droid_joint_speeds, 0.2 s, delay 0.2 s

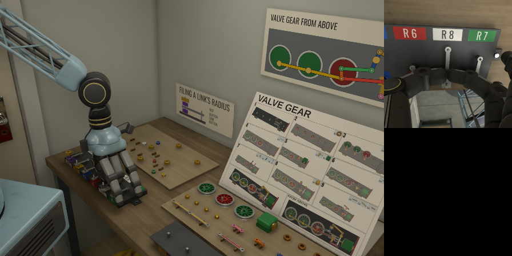R joints -52 62 -59 129 -103 -46 -119, 531 6 32, -6 -9 -99, -52 -84 10, 0, tips 0 -14 158, 30 95 175, 0 8 161, -30 95 175. Torso joints 597. Base. Camera -212 -430 612, 87 23 -44, 26 -97 1

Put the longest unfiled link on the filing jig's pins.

[0.00, 0.00, 0.00, 0.00, 0.00, 0.00, 0.00, 1.00, 0.000, 0.000, 0.000, 0.000, 0.000, 0.000, 0.000, 0.010, 0.005, 0.000, 0.000, 0.000, 0.000, 0.000, 0.000, 0.00]
